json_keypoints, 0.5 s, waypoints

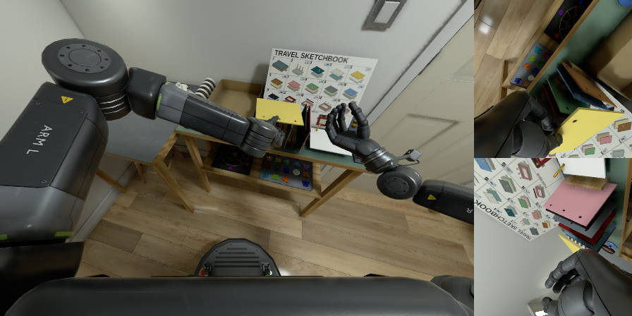R 459 -307 1075, 62 32 71, 64 32 -70, 12, tips 15 33 124, 21 60 126, 4 60 125, -12 61 122, -28 63 109. L 509 -134 986, 86 -51 0, 1 1 100, 0, tips 15 -41 124, 17 -54 126, 6 -45 63, -10 -42 56, -22 -41 51. Base. Head 0 52. Camera 94 -3 1353, 58 0 -82, 0 -100 0
{"right": {"points": [384.8, -345.6, 989.4, 449.1, -312.1, 1086.4, 469.8, -301.6, 1063.6], "thumb": [14.7, 32.8, 124.1], "index": [20.9, 60.2, 125.8], "middle": [4.0, 60.5, 125.0], "ring": [-12.4, 61.4, 121.6], "little": [-27.7, 63.1, 109.4]}, "left": {"points": [406.4, -72.9, 986.4, 509.5, -134.3, 996.0, 509.4, -134.4, 976.0], "thumb": [15.2, -41.5, 124.4], "index": [17.0, -54.5, 125.7], "middle": [6.2, -44.8, 63.2], "ring": [-10.2, -41.6, 56.2], "little": [-21.8, -41.4, 51.1]}, "base": [0.0, 0.0, 0.000], "head": [-0.002, 0.899]}

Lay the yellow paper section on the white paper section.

{"right": {"points": [384.6, -345.7, 989.6, 448.8, -312.2, 1086.7, 469.6, -301.6, 1063.7], "thumb": [14.5, 32.6, 124.1], "index": [21.0, 60.1, 125.8], "middle": [3.7, 60.6, 124.8], "ring": [-12.4, 61.3, 121.6], "little": [-27.6, 63.1, 109.4]}, "left": {"points": [413.4, -76.1, 1014.3, 526.3, -118.2, 1013.8, 523.3, -121.1, 994.2], "thumb": [17.0, -57.0, 118.4], "index": [19.1, -38.7, 119.6], "middle": [6.2, -44.8, 63.1], "ring": [-10.3, -42.5, 55.7], "little": [-21.6, -41.8, 51.1]}}
